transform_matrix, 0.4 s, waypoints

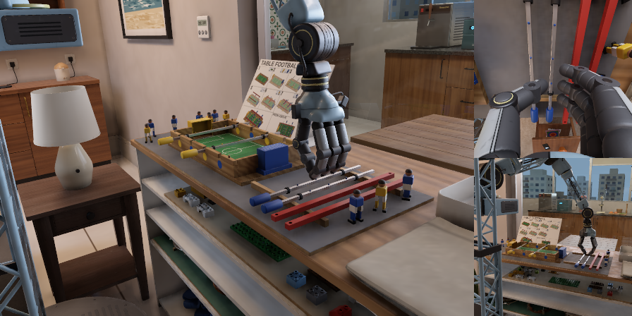R 620 -416 92, 0 -7 -100, 7 -100 7, 15, tips 0 -21 176, 30 19 178, 0 18 178, -30 19 178. Base. Camera 53 -1098 420, 44 84 -32, 88 -48 -6
matrix: 0.998 0.068 -0.004 0.620 0.068 -0.995 -0.066 -0.416 -0.009 0.066 -0.998 0.092; gripper: 0.015; thumb: 0.000 -0.021 0.176; index: 0.030 0.019 0.178; middle: 0.000 0.018 0.178; ring: -0.030 0.019 0.178
base: 0.000 0.000 0.000

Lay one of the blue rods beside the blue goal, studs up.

matrix: 0.998 0.068 0.006 0.622 0.069 -0.995 -0.067 -0.417 0.002 0.067 -0.998 0.040
